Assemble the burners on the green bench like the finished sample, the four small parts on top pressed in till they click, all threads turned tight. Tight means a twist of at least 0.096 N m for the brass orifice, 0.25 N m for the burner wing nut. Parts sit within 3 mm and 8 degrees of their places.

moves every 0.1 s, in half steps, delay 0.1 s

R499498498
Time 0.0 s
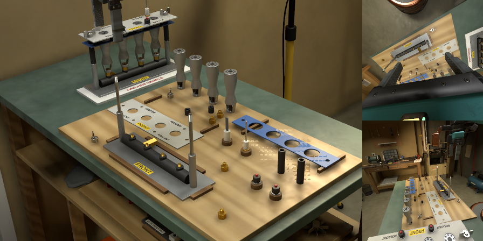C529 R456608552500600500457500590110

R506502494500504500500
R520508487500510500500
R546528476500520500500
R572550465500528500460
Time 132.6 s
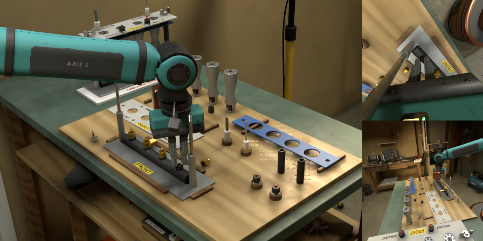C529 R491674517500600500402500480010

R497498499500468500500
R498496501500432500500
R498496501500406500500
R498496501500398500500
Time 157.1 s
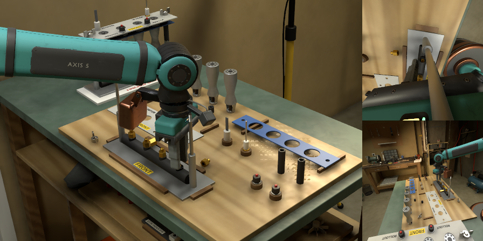C529 R492674517500600500459500409024

R497498499500558500486
R497498499500616500500
R498498501500634500500
R498498501500636500500
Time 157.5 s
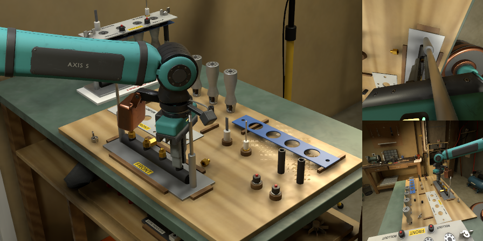C529 R491674517500600500447500415010

R498498501500620500500
R497498499500544500500
R497496499499454498514
R497496499501388497500
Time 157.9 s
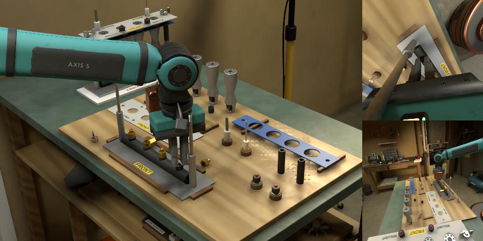C529 R492674517499600500406499467010

R497496499502366499500
R497498499500364500500
R498498501500380500500
R498498501500456500500
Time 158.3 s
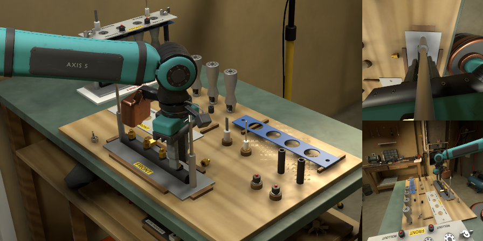C529 R491674517500600501451500413024

R498498501500546500486
R499498498498612501500
R498498501498634501500
R497498499500636500500
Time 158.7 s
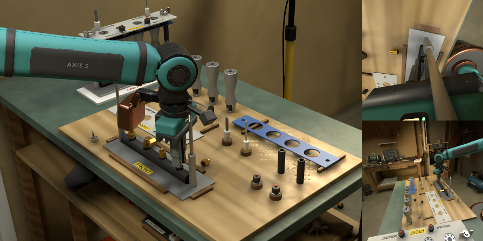C529 R491674517500600500447500415010

R497498499500620500500
R497496499500542500500
R498496501500454500514
R498498501502388499500
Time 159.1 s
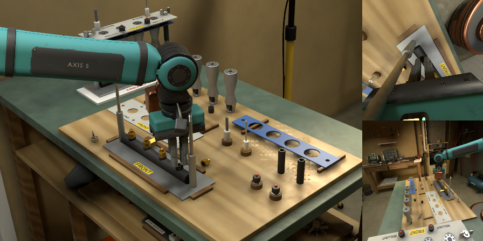C529 R491674517499600500405499468010

R497498499502368499500
R499498498502364499500
R498498501499380498500
R498498501499456498500
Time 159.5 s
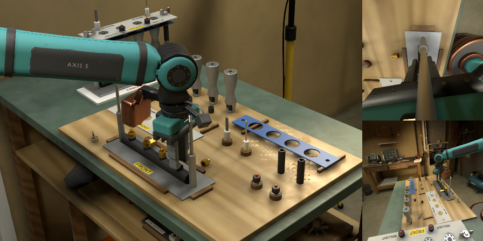C529 R491674517500600501442500419024

R498498501498546501486
R497496499500612500500
R499498498500634500500
R497496499500636500500
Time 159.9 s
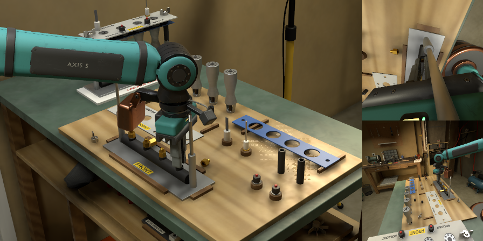C529 R491674517500600500447500415010

R497498499500620500500
R498498501500542500500
R498498501500454500514
R498496501502388499500
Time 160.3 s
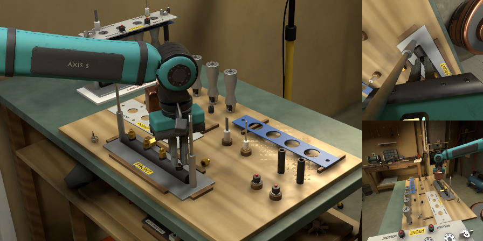C529 R491674517500600500405500468010

R497498499502368499500
R497498499500364500500
R497498499500380500500
R498498501500456500500
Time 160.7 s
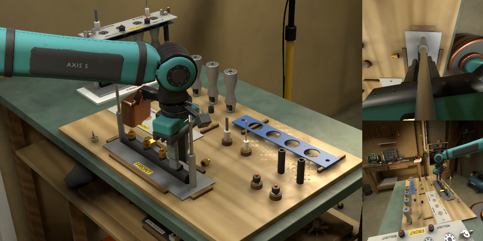C529 R491674517500600500450500413024

R500498500500546500486
R498496501500612500500
R498496501500634500500
R497496499500636500500
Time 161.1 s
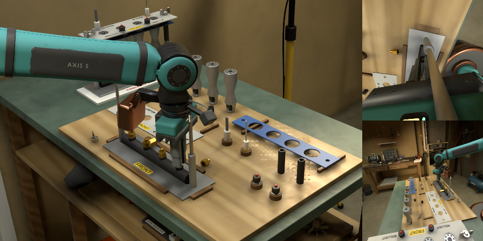C529 R492674517500600500447500415010

R497498499500620500500
R497498499500542500500
R497498499500454500514
R497498499500388500500
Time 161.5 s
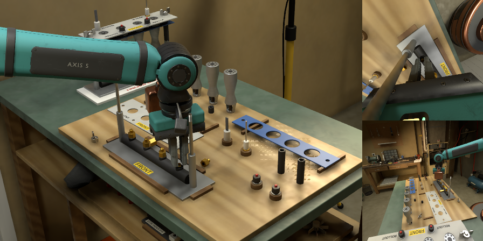C529 R491674517500600500405500468010

R499498498500368500500
R500498500500364500500
R498498501500380500500
R498498501500456500500
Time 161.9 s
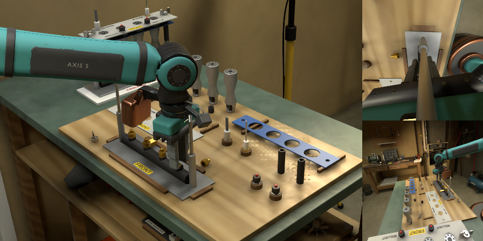C529 R491674517500600500442500419024

R497498499500546500486
R497496499500612500500
R497496499500634500500
R498496501500636500500
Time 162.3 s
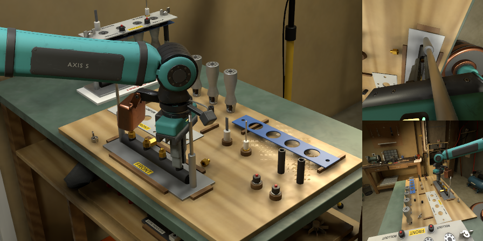C529 R491674517500600500456500410010

R498498501500628500500
R498498501500590500500
hold
R497498499
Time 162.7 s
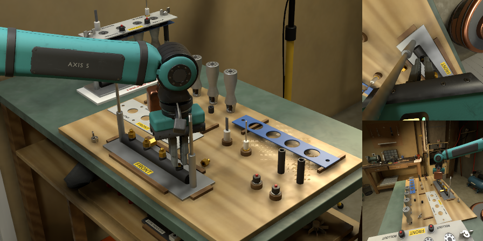C529 R491674517499600500403499476010

hold
hold
R498498501499502498514
R498498501499498498500
R497496499500468500500
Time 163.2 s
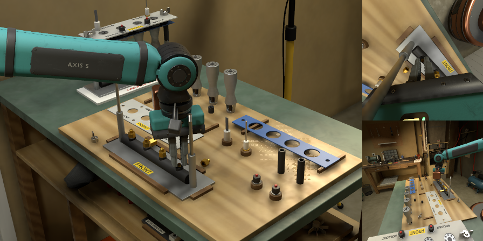C529 R491674517500600500402500481010

R499496498500432500500
R499496498500406500500
R498498501500398500500
R498498501500398500500
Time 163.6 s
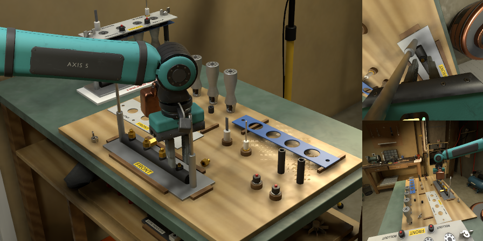C529 R491674517500600500413500451024

R498498501500398500500
R497498499500396500500
R497498499500410500500
R497498499500478500500
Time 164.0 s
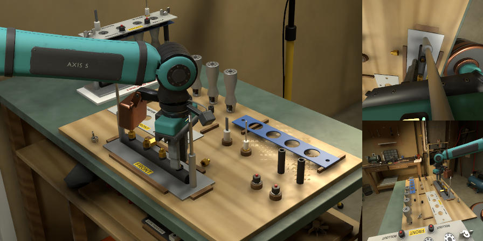C529 R491674517500600500459500409024

R498498501500558500486
R498498501500616500500
R498498501500634500500
R497496499500636500500
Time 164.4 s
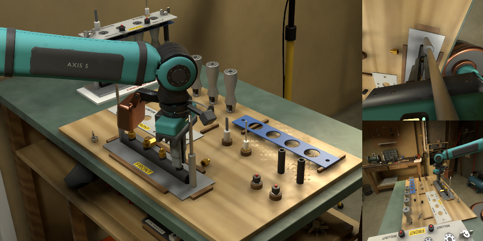C529 R491674517500600500447500415010

R497496499500626500500
R497496499500574500500
R499498498500516500500
R499498498500472500500
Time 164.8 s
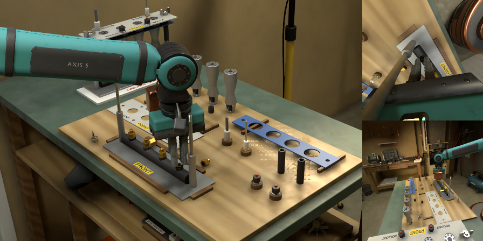C529 R491674517500600500404500473010

R498498501500456500500
R498498501502454499500
R498498501502450499514
R497498499500428500500
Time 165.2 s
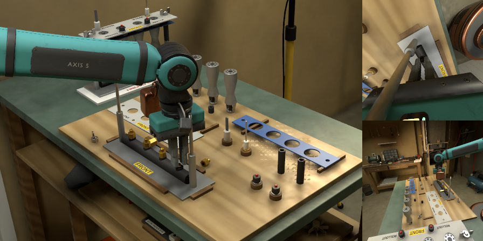C529 R491674517500600500411500454010

R497498499500398500500
R498498501500374500500
R498498501500376500500
R498496501500448500500
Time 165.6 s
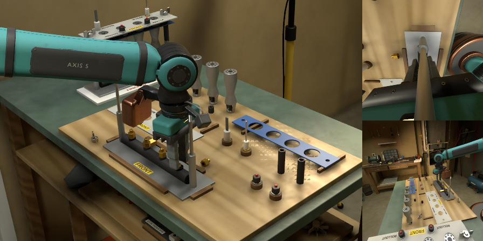C529 R491674517500600500440500420024

R497496499500538500486
R499496498500608500500
R497498499500632500500
R498498501500636500500
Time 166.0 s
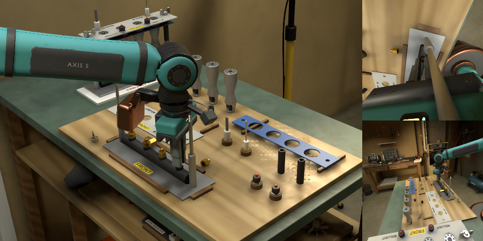C529 R491674517500600500449500414010

R498498501500626500500
R497498499500552500500
R497498499500462500514
R497498499499392498500
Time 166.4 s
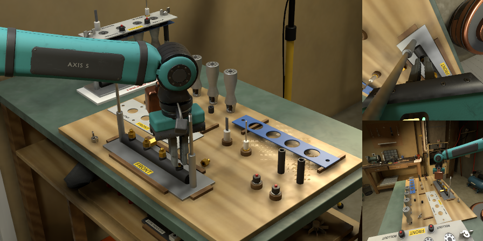C529 R492674517500600500405500468010

R498496501499368498500
R498498501500364500500
R497498499500374500500
R499498498500448500500
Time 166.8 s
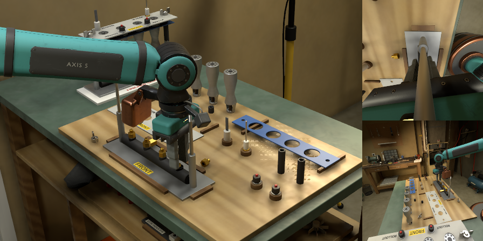C529 R491674517500600500449500414024

R499496498500538500486
R498496501500608500500
R498498501500632500500
R498498501500636500500
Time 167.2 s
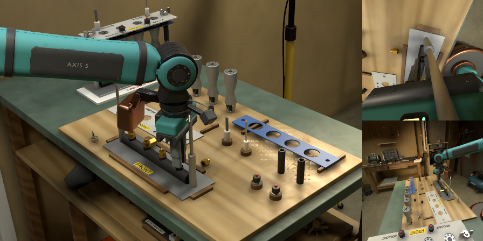C529 R491674517500600500458500409012

R497498499500626500500
R497498499500552500500
R497498499500466500514
R497498499502420499500
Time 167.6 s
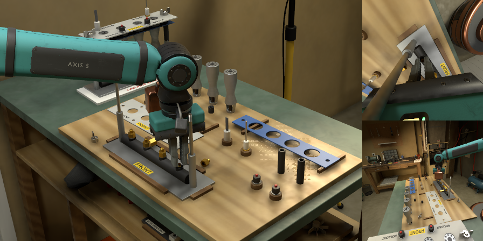C529 R491674517500600500406500467010

R498498501502426499500
R498498501500446500500
R498496501500454500500
R497496499500456500500
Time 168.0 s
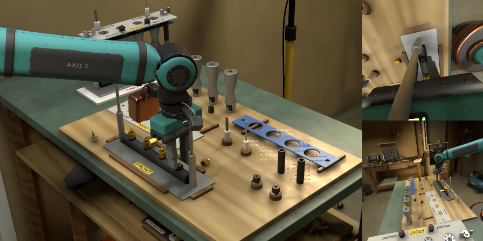C529 R491674517500600501427500431024

R497496499500454500500
R497498499500430500500
R500498500500406500500
R500498500500452500500
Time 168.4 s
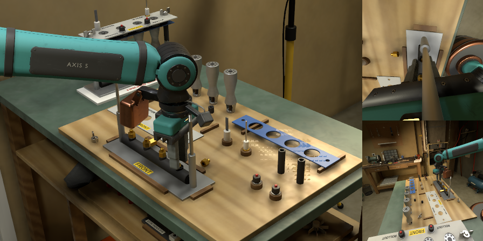C529 R491674517500600500446500416024

R498498501500532500486
R497498499500604500500
R497498499500630500500
R497498499500636500500
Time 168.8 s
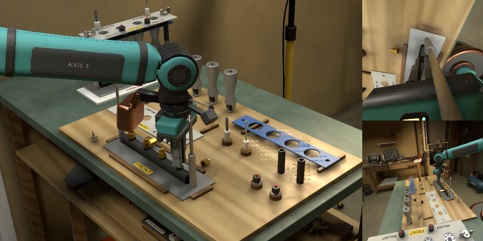C529 R491674517500600501451500413010

R498498501500630500500
R498498501500562500500
R497496499500472500514
R497496499500422500500
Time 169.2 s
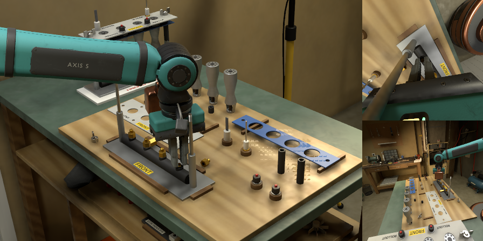C529 R491674517500600500405500469010

R497496499499424498500
R498498501499444498500
R498498501500454500500
R498498501500456500500
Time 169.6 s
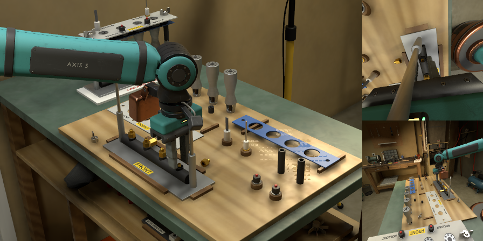C529 R491674517500600500424500435024

R499498498500456500500
R499498498500434500500
R497498499500406500500
R498498501500444500500
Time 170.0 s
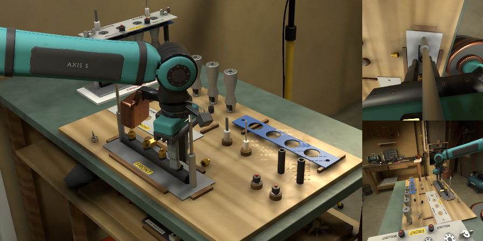C529 R491674517500600500450500413024

R498498501500524500486
R498496501500598500500
R497498499500630500500
R497498499500636500500
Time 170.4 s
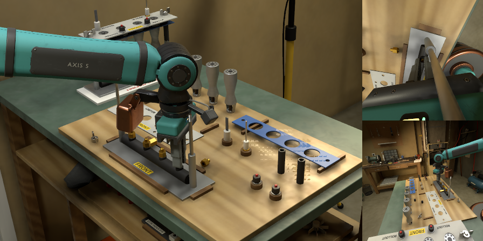C529 R491674517500600500461500408010

R497498499500634500500
R498496501500602500500
R497496499500558500500
hold
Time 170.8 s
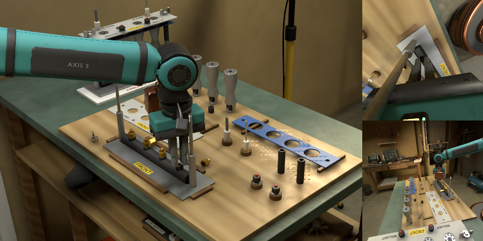C529 R491674517500600500404500472010

hold
hold
R498498501500500500514
R498498501500496500500
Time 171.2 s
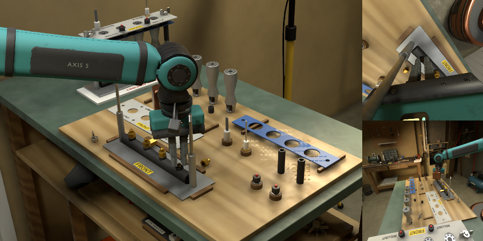C529 R491674517500600500402500481010

R498498501500468500500
R500498500500432500500
R499498498502406499500
R497498499502398499500
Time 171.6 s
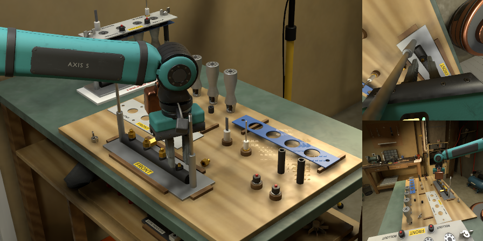C529 R491674517499600500406499465024

R497498499500398500500
R498496501499398498500
R498498501499398498500
R498498501500410500500
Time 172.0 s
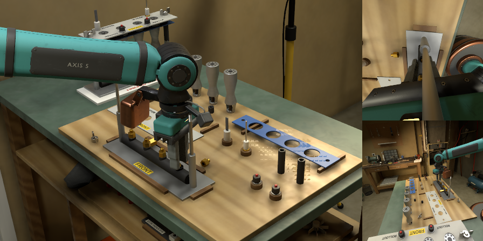C529 R492674517500600500452500412024

R497498499500478500500
R500498500500558500486
R497496499500616500500
R497496499500634500500
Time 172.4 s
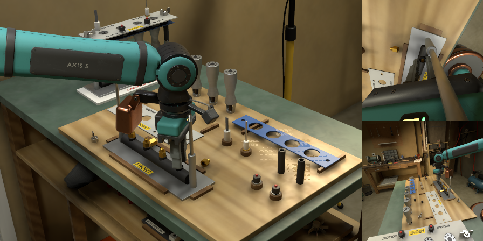C529 R492674517500600500456500410010

R497498499500636500500
R498498501500626500500
R498498501500574500500
R498496501500514500500
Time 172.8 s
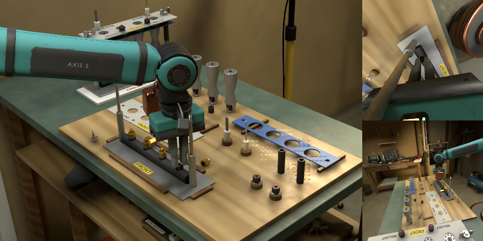C529 R491674517500600500405500469010

R497498499500472500500
R497498499500458500500
R497498499500454500500
R497498499502450499514
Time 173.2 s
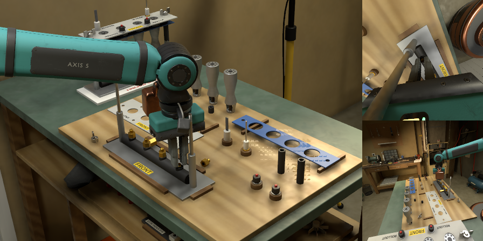C529 R491674517500600500408500461010

R498498501502426499500
R498498501500398500500
R500496500500374500500
R499496498500376500500
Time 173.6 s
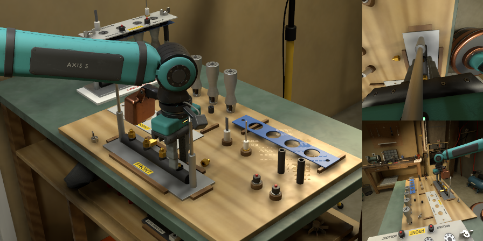C529 R491674517500600500440500420024

R499496498500448500500
R497498499500538500486
R498498501500608500500
R498498501500632500500
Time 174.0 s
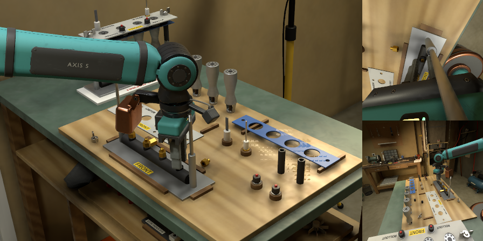C529 R491674517500600501458500409012

R497498499500636500500
R497498499500626500500
R497498499500552500500
R498496501500462500514
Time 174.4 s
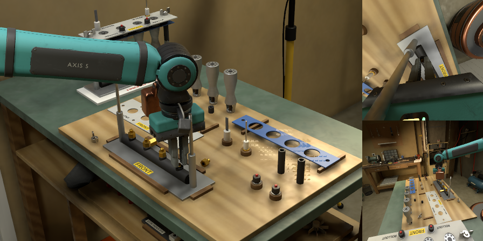C529 R491674517500600500406500466010

R498498501500392500500
R498498501500368500500
R497498499500364500500
R497498499500374500500
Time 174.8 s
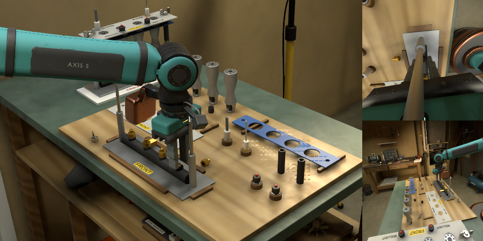C529 R491674517500600500432500426024

R497498499500448500500
R498498501500538500486
R498496501500608500500
R498496501500632500500
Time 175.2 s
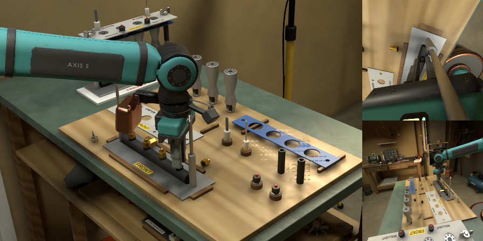C529 R491674517500600500466500406016

R497498499500636500500
R497498499500626500500
R497498499500552500500
R497496499500462500514
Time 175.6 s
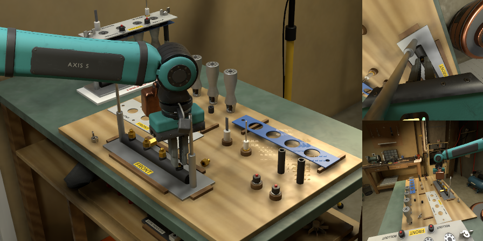C529 R491674517499600500406500466010

R497498499499392498500
R500498500501368497500
R498498501502364499500
R500496500500374500500
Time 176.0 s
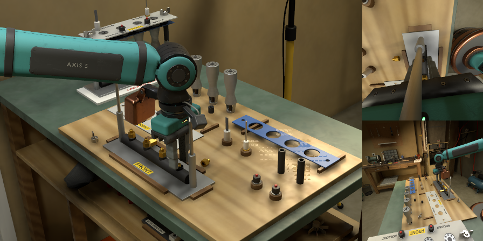C529 R491674517500600500440500420024

R497498499498448501500
R497498499498538501486
R498498501500608500500
R498498501500632500500
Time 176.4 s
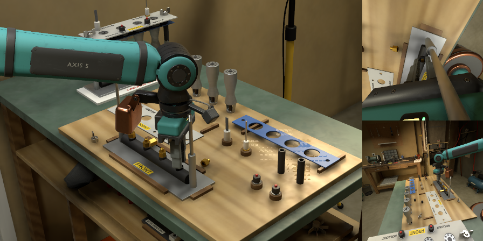C529 R491674517500600500458500409010

R498496501500636500500
R497498499500626500500
R497498499500552500500
R497498499502462499514
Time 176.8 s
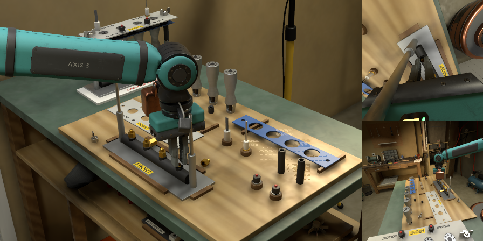C529 R491674517499600500406500466010

R497496499502392499500
R497496499502368499500
R500498500499364498500
R500498500499374498500
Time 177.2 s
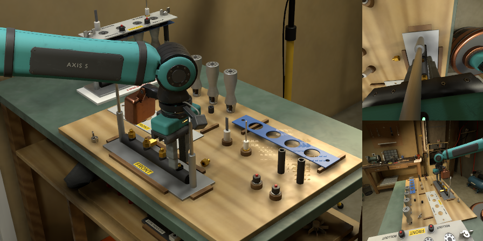C529 R491674517500600501440500420024

R498498501500448500500
R497498499500538500486
R497498499498608501500
R497498499498632501500
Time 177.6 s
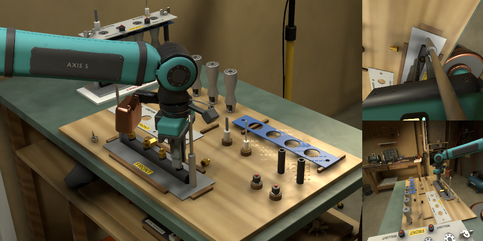C529 R491674517500600501466501406016

R498496501500636500500
R498496501500632500500
R498498501500594500500
R497498499500550500500
